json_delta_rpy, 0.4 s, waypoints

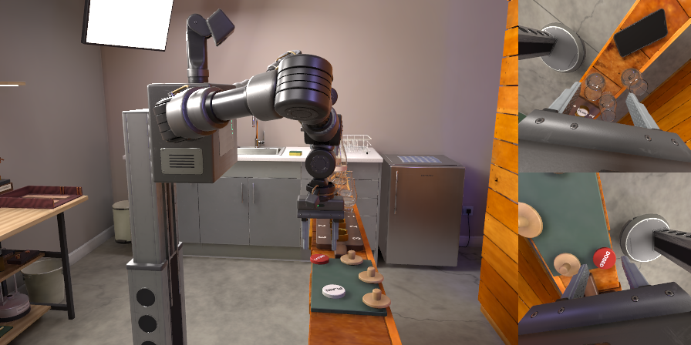R 416 -260 1054, 0 0 -100, -100 0 0, 59. L 439 311 1198, 0 0 -100, 91 41 0, 82. Base. Camera 399 -1245 1431, -13 97 -19, 99 13 -1

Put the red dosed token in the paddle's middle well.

{"right": {"position": {"x": -0.2, "y": 0.0, "z": -32.1}}, "left": {"position": {"x": 0.2, "y": -0.3, "z": 0.0}}, "base": {"forward": -0.1, "left": 0.0, "turn_left": 0.0}}
